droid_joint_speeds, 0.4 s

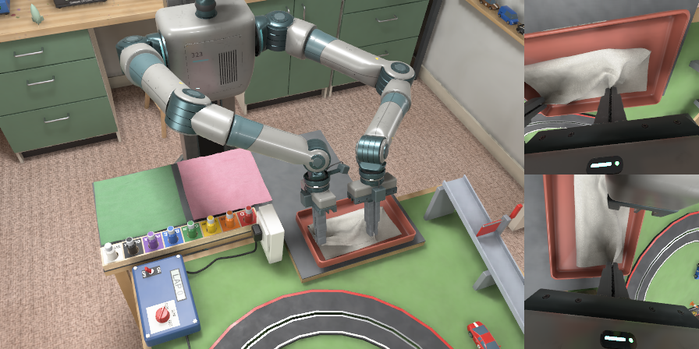R joints 104 -6 -115 65 -87 65 -17, 753 120 48, 38 0 -93, 93 0 38, 2. L joints 85 42 -84 89 70 -78 48, 767 278 32, 37 0 -93, 0 100 0, 3. Torso joints 559. Camera 1376 -290 1130, -62 23 -75, 33 94 1

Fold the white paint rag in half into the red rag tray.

[-0.02, -0.02, 0.00, -0.04, 0.00, 0.01, 0.00, 1.00, -0.01, 0.05, 0.02, -0.02, 0.03, 0.02, -0.10, 1.00, 0.000]
